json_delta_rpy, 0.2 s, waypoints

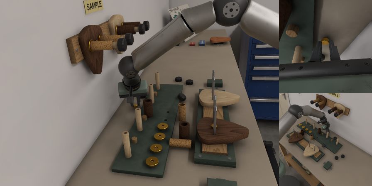R 715 -77 25, 12 -45 -88, 96 26 0, 17. Base. Camera 430 763 482, 27 -87 -42, -96 -26 -9

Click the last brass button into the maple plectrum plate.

{"arm": {"position": {"x": -1.1, "y": 0.2, "z": 8.0}, "rotation": {"roll": 0.1, "pitch": -0.2, "yaw": -0.2}, "grip": 0.00}, "base": {"forward": 0.0, "left": -0.2, "turn_left": 0.0}}
